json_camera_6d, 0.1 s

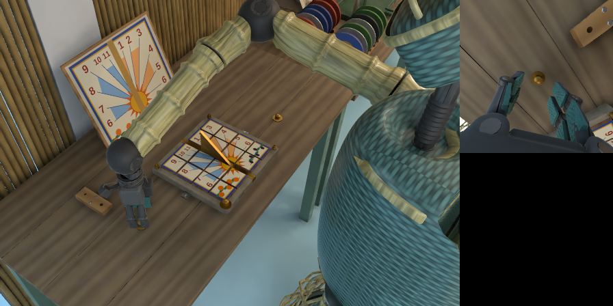R -243 163 1243, 1 67 74, -1 -74 67, 56. Base. Camera 1095, 0 -67 -74
{"arm": {"position": [-0.243, 0.163, 1.243], "rotation": [-1.000, 0.018, 0.000, -0.013, -0.740, 0.673], "gripper": 0.056}, "base": [0.000, 0.000, 0.000]}

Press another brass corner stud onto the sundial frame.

{"arm": {"position": [-0.248, 0.173, 1.253], "rotation": [-1.000, -0.005, -0.003, 0.002, -0.740, 0.673], "gripper": 0.056}, "base": [0.000, 0.000, 0.000]}
